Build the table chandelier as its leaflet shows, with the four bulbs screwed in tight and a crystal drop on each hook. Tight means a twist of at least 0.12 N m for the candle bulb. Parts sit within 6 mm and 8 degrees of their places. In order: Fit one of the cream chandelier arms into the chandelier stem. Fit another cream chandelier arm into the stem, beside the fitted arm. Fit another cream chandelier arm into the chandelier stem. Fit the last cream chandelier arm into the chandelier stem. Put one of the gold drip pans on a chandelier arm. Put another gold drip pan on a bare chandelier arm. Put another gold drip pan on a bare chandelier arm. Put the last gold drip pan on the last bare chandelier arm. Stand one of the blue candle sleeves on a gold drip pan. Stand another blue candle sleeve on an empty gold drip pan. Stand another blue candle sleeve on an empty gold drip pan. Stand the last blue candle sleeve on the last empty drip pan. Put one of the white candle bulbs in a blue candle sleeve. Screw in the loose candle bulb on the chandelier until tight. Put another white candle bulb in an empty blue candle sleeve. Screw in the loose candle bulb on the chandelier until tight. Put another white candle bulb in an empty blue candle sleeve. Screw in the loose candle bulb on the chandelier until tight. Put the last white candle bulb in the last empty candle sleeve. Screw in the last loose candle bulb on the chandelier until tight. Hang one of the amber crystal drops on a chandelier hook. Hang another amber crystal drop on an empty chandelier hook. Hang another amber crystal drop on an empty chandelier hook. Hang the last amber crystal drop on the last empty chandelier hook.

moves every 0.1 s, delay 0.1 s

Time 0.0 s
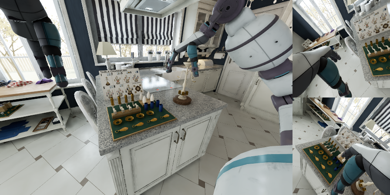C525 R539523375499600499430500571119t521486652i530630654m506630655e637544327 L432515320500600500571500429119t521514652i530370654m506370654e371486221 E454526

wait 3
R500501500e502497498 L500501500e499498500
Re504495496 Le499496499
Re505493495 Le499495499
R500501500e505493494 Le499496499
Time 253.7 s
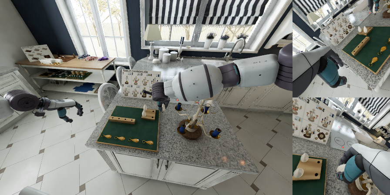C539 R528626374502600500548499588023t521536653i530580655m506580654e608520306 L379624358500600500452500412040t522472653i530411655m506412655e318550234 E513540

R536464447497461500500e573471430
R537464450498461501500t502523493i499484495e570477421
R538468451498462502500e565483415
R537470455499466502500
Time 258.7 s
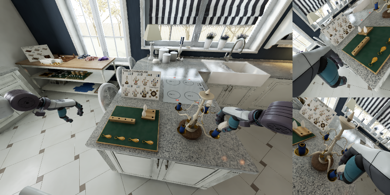C539 R600618330501600501517498599023t521535653i530579654m506580654e661541211 L379625358500600500452500412040t522472653i530411655m506412655e318550234 E513540

R500502502500548499500
R500502503500552499500e491489568
R500502503500553499500
R500502502499554498500e481492574
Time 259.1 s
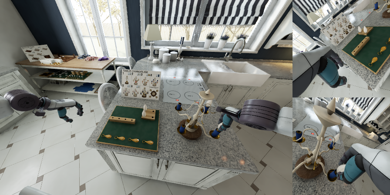C539 R600618330501600501575499567023t520536653i530579654m506580654e658538234 L379625358500600500452500412040t522472653i530411655m506412655e318550234 E513540

R500502502498554498500
R500502502498540498500t505525492m500491497
R500502501e490499526
R500502500499505498500
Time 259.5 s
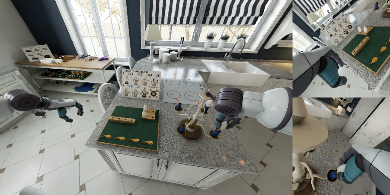C539 R600618331501600499599499510023t520536652i530579654m506581654e653537252 L379625358500600500452500412040t522472653i530411655m506412655e318550234 E513540

hold
hold
Rt503516496i499488497m500494498
Rt501504499i500497499m500499499
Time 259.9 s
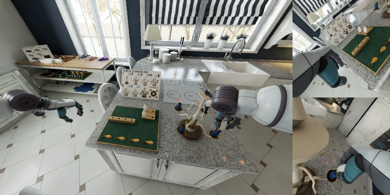C539 R600618331503600499600498509024t521536652i530580655m506581654e653537254 L379624358500600500452500412040t522472653i530411655m506412655e318550234 E513540

R500502500500500500500t500499500i500501500m500501500
hold
Rt500499500m500501500
Rt500499500i500501500
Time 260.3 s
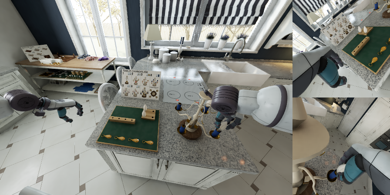C539 R600618331502600499600498509027t521534653i530582655m506582654e653537253 L379624358500600500452500412040t522472653i530411655m506412655e318550234 E513540

Rt500497500i500503500m500504500
Rt500492500i500508500m500507500
Rt501492500i500508499
Rt501496501i500505500
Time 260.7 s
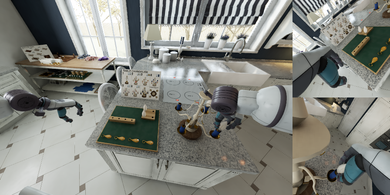C539 R600618331503600499600498509042t521526653i530589654m505589654e653537253 L379624358500600500452500412040t522472653i530411655m506412655e318550234 E513540

Ri500501500
hold
R500500501499494503500
R502499501497478510500
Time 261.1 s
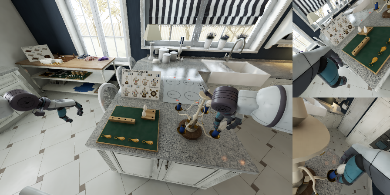C539 R600618331501600498599499512042t521527654i530590655m505590654e653537252 L379625358500600500452500412040t522472653i530411655m506412655e318550234 E513540

R503497501496463517500
R504496500494455518500e518502437
R503497500493454515500e512501451
R501499502491454513500
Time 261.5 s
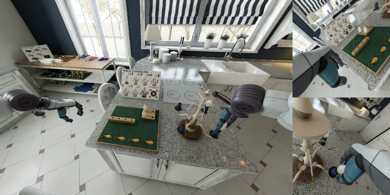C539 R599617331484597482570525567042t521527654i530589655m506590654e658537233 L379624358500600501452500412040t522472653i530411655m506412655e318550235 E513540

R498502504488454511500
R498500505488454509500
R498500503491452505500e498497507
R498500500495449502500
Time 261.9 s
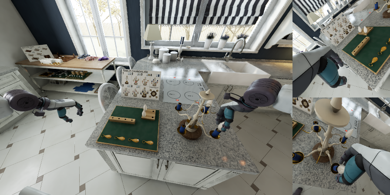C539 R599617330492591460521541589042t521527654i530589655m505590654e659538230 L379625357500600500452500412040t522472653i530411655m506412655e318549233 E513540

R497499498498446501500
R496500496499445501500e498500507
R497500497499446501500e498498508
R498500497500446500500
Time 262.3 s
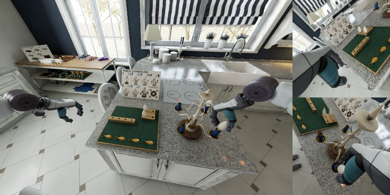C539 R599617330525591466447542573042t521527654i530589655m505590654e658537234 L379625358500600500452500412040t522472653i530411655m506412655e318550234 E513540

R498501496499445500500
R499500496499444500500e498500511
R500500496499444500500e497498512
R501500496499443500500e497499511
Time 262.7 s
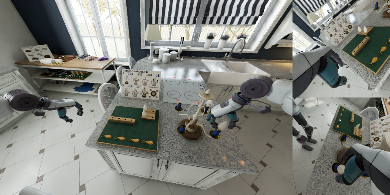C539 R600617329541591490412542523042t521527654i530589655m505590654e657537237 L379625357500600500452500412040t522472653i530411655m506412655e318549234 E513540

R502499496499441500500e497500510
R503500496499440500500e497500510
R504501496499440499500e498500508
R504500498499440499500e498499507
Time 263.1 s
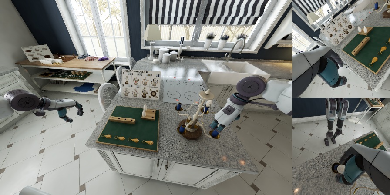C539 R601617329532591528430542443042t521527654i530589655m505590654e657537240 L379625358500600500452500412040t522472653i530411655m506412655e318549234 E513540

R504500499499441499500e498498506
R505500499499441499500e499498503
R505501500499440498500e500499501
R505499501500440498500e500499499
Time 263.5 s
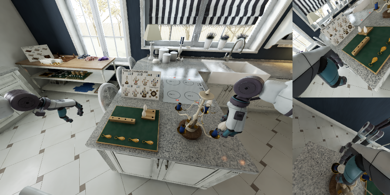C539 R601618330505591542486542411042t521527654i530589655m506590654e657537241 L379625358500600500452500412040t522472653i530411655m506412655e318550234 E513540

R504499502500446499500e500498498
R503500501499466499500
hold
hold
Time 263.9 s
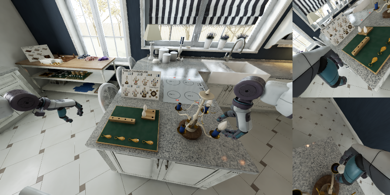C539 R601617330484591539532542415042t521527654i530589655m505590654e657537240 L379624358500600500452500412040t522472653i530411655m506412655e318550234 E513540

hold
Rt500504500i500498500m500498500
Rt500507500i500495500m500495500
Ri500492500m500491500
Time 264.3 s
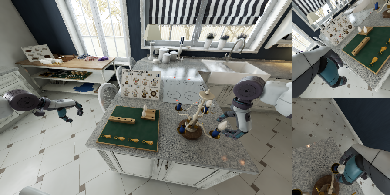C539 R601617330485591539532542415034t522531654i530586655m506586654e657537240 L379624358500600500452500412040t522472653i530411655m506412655e318550234 E513540

Rt500506500i500495500m500495500
Rt500504500i500495500m500501500
Rt500507498i500497499m500498499
Rt501516495i500491497m501494498
Rt501518494i500489496m501492497
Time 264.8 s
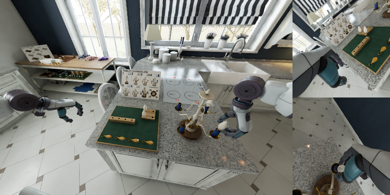C539 R601617330485591539532542415028t522535653i530583654m506584654e657537240 L379624358500600500452500412040t522472653i530411655m506412655e318550234 E513540

hold
Rt501518495i499488497m500492498e501508498
Re502514497
Re502517497
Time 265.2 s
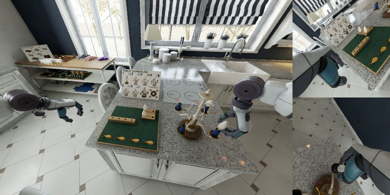C539 R601617330485591539532542415027t522535653i530582654m506584654e657539240 L379624358500600500452500412040t522472653i530411655m506412655e318550234 E513540

Re501516498
Re501516497
Re501516497
Re501516497
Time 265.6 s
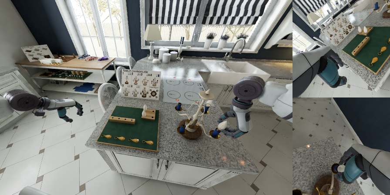C539 R601617330485591539532542415027t521535653i530582654m505583654e657546239 L379624358500600500452500412040t522472653i530411655m506412655e318550234 E513540

Re500515498
Re500515497
Re500516498
Re500516498
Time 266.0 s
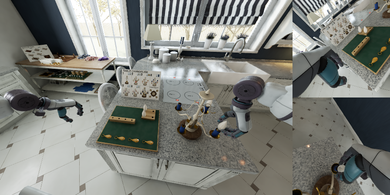C539 R601617330485591539532542415027t521535653i530582654m505583654e657552239 L379625358500600500452500412040t522472653i530411655m506412655e318550234 E513540

R501500500e500516498
R500499499501514500500t502519495e499508500
R498500498501535500500t502518495i500489497
R496499498501551500500
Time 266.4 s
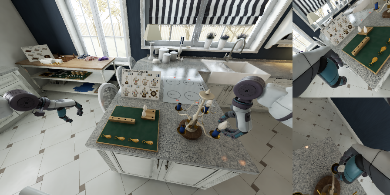C539 R601617330494591542513542410027t521535653i530582654m505583654e657556239 L379624357500600500452500412040t522472653i530411655m506412655e318549234 E513540

R495500498500558500500t502521494i500488497m501492497e499501504
R496500499500560500500t502523493i499486496m501491497e499500502
R496500501501560500500t503526492i499484496m501490497e500500499
R496500502501559501500e501504495
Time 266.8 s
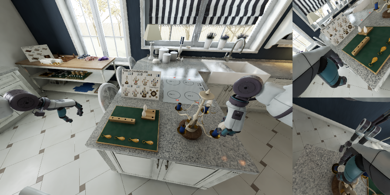C539 R601617329527590533444543429027t521535653i530581654m506583654e656557240 L379624358500600500452500412040t522472653i530411655m506412655e318550234 E513540

R497501502501557501500e501506494
R498501502501556501500i499485495
R498500503501557500500
R499500504501559500500
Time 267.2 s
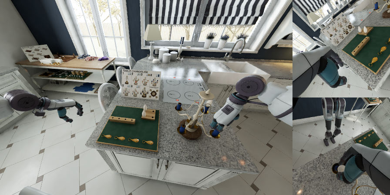C539 R600617329542591499409542499026t521535653i530580654m506583654e657559238 L379625358500600500452500412040t522472653i530411655m506412655e318550234 E513540

R500500505501560500500e504496488
R501501504502559500500
R502501504502558500500
R503500503501557500500
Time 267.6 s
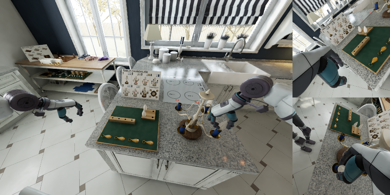C539 R599617330528591469438542566026t521535653i530580654m506583654e658558234 L379624357500600500452500412040t522472653i530411655m506412655e318549234 E513540

R504500503500557500500
R505500502500557499500e502495490
R505500501501557499500e502495491
R505500500501557499500t504525493i500486496m500490497e502496492
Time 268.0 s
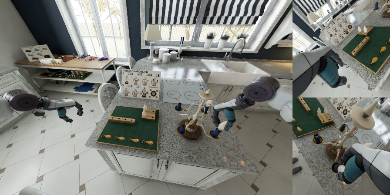C539 R599618331502591458494542590026t521536653i530581654m506584655e659557230 L379624358500600500452500412040t522472653i530411655m506412655e318550234 E513540

R506501499500557499500e501500497
R506499499500557499500
R505500499500556499500t503522493i499486496
R505500498500555499500t503520494i498487496m501491497e499499504
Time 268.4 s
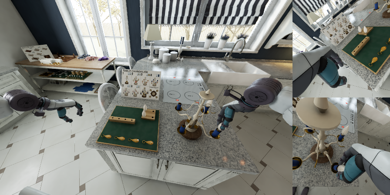C539 R600618331471591469560542567026t522536653i531581654m505584655e659558228 L379624357500600500452500412040t522472653i530411655m506412655e318549234 E513540

R504500497499555499500t502519494i498488496e499496507
R503500496499556500500e498498509
R503500495499556500500e498502510
R502500495500556499500e498505511
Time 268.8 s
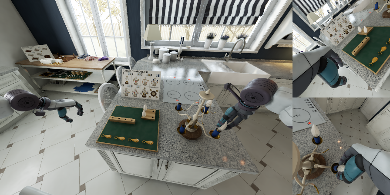C539 R600618331457590498590543505026t523536653i530582654m506584655e658557231 L379625358500600500452500412040t522472653i530411655m506412655e318550234 E513540

R501500495499556499500t502522493i499486496m500490496e497505512
R500499495499557500500
R500499496499547500500t502523493i500485496
R500500497499525500500
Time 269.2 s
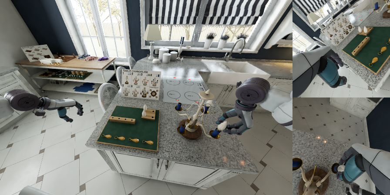C539 R601618331468590528569543441026t522536653i530581654m505583654e657560235 L379625358500600500452500412040t522472653i530411655m506412655e318550234 E513540

hold
R501499500500501500500t502521494i499487496m501491497
hold
Rt501518495i499489497m501492498
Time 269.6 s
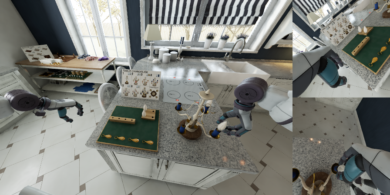C539 R601618331470591530565542437026t522535653i530581654m505583655e657560236 L379625358500600500452500412040t522472653i530411655m506412655e318550234 E513540

Rt501516496i499491497m501493498
Rt500506499i500496499m500497499
Rt500500499i501500500m500500499
Rt500499500i500501500m500501500
hold
Ri499501500m500501500
Rt500499500i500503500m500503500
Rt500493500i500507500m500507500
Rt499492500
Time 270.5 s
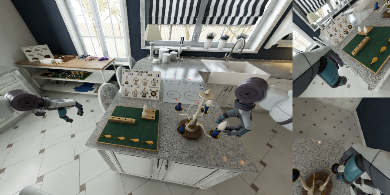C539 R601618331470591530565542437038t522529653i531587655m505589655e657560236 L379625358500600500452500412040t522472653i530411655m506412655e318550234 E513540

Rt499495500m501502500
R500500500500497500500i499501500
R500500502500480500500
R500500503500459500500m500499500
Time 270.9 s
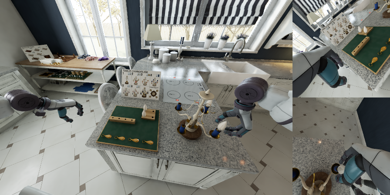C539 R601618331465590524575543449043t521526653i530590654m506590655e657560235 L379625358500600500452500412040t522472653i530411655m506412655e318550234 E513540

R500500504500447500500
R500500504500444499500
R499500504500443499500e503494491
R497500504500443500500e503493491
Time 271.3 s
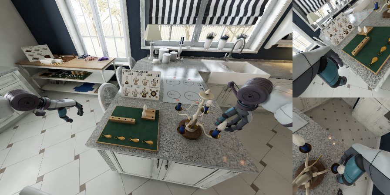C539 R600618331459591491589542517043t521526653i530590654m506589655e658558232 L379625358500600500452500412040t522472653i530411655m506412655e318549234 E513540

R496500503500443500500e503495491
R496499502501443500500e502496492
R496500501501443501500
R496500501500444501500
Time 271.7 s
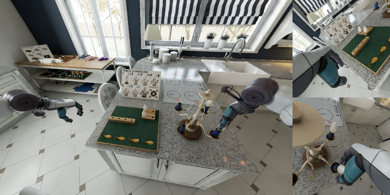C539 R600618331474591467557542570043t521526653i530590654m506589655e659557230 L379624357500600500452500412040t522472653i530411655m506412655e318549234 E513540

R496500500500444501500
R496501499500444501500
R496500499500443501500e499498503
R496499498500443501500e499498505
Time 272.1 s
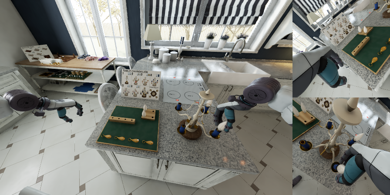C539 R599618330509590458481543588043t521526653i530590654m506589655e658557231 L379624358500600500452500412040t522472653i530411655m506412655e318550234 E513540

R496499497500444501500e499499507
R497501496500444500500e498502508
R498500496500444500500e498501509
R499498496499442500500
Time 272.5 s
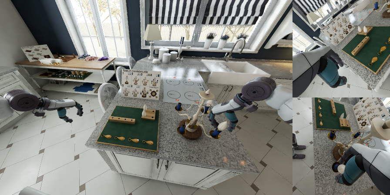C539 R600618330534591475429542556043t521526653i530590654m506589655e658557233 L379624358500600500452500412040t522472653i530411655m506412655e318550234 E513540

R500502495498441500500
R501499496499441500500
R502499496499441500500
R502500496498441500500e497500511
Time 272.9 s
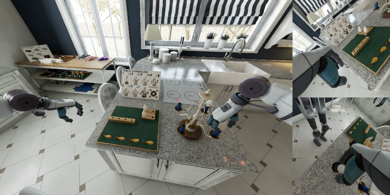C539 R600618329542591508411542486043t521526653i530590654m506589655e657559237 L379624358500600500452500412040t522472653i530411655m506412655e318550234 E513540

R503500497498441499500e498497510
R504499498499441499500
R504500498499441499500
R505500499499441499500
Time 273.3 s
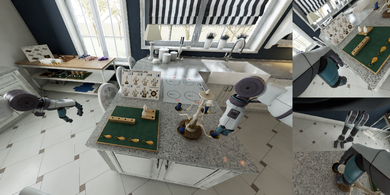C539 R601618329522590536451543424043t521526653i530590654m506589655e657558239 L379624357500600500452500412040t522472653i530411655m506412655e318549234 E513540

R505500500499441499500e500496501
R505499501499441499500e501494499
R504499502499446498500e501495498
R502500501500466498500
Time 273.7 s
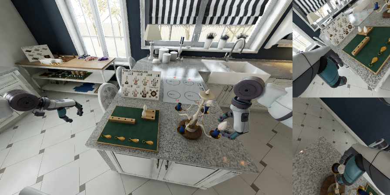C539 R601618330486591540528542414043t521526653i530590654m506589655e657557238 L379624358500600500452500412040t522472653i530411655m506412655e318550234 E513540

R500500500500487499500
hold
hold
Rt500501500
Rt500504500i500497500m500496500
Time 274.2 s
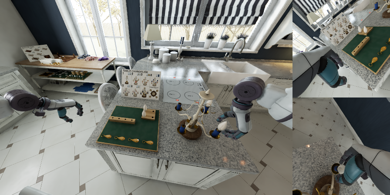C539 R601618330485591539532542415043t521526653i530590654m506589655e657556238 L379625358500600500452500412040t522472653i530411655m506412655e318550234 E513540

Rt500506500i500493500m500493500
Ri500490500m500495500
Rt500505500i500495500m500495500
Rt500504500i501500500m500501500
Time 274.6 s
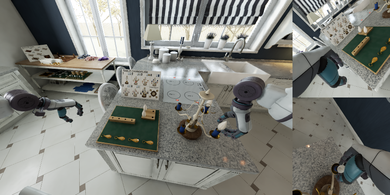C539 R601618330485591539532542415030t521532654i530583655m506584655e657556238 L379624358500600500452500412040t522472653i530411655m506412655e318550234 E513540

Rt500505499i500496499m500498499
Rt501513496i500489497m500495498
Rt502517495i499486496m500492497
R499500500500515500500
R498500499500537500500t502517496i500487497
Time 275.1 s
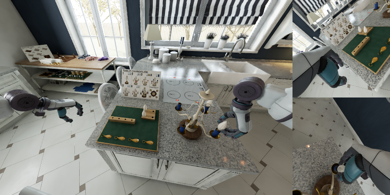C539 R601618330491591541520542411027t521534653i530581654m505582654e657557239 L379624358500600500452500412040t522472653i530411655m506412655e318550234 E513540

R496500498501553500500i500487497
R496500499501559500500t502520494i500486496m501493498e499501502
R496500500501560501500t502523493i499484495m501492498e500500500
R496499501501560501500t503526492i499483494e500500499
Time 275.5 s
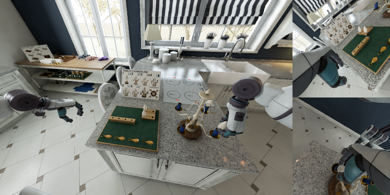C539 R601618330520590537458543420026t521534653i530580654m506582654e656558240 L379624358500600500452500412040t522472653i530411655m506412655e318550234 E513540

R496500501501560501500m500491497e501501496
R497500503501560501500t504525492e502500494
R498500503501560501500i499484495
R499500503501560500500
